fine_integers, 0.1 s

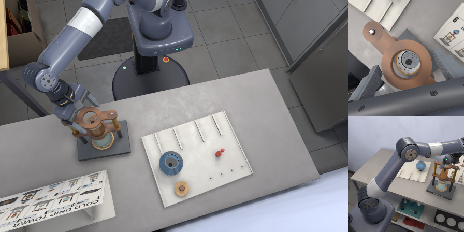R 518 -360 292, 24 33 -91, 82 -58 1, 92. Base. Camera 878 -243 1103, -33 19 -92, 28 95 9
51819,-35973,29225,-25789,-13390,-5486,9176,0,0,0

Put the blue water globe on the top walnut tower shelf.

51835,-35974,30514,-25798,-13387,-5478,9176,-1,0,1
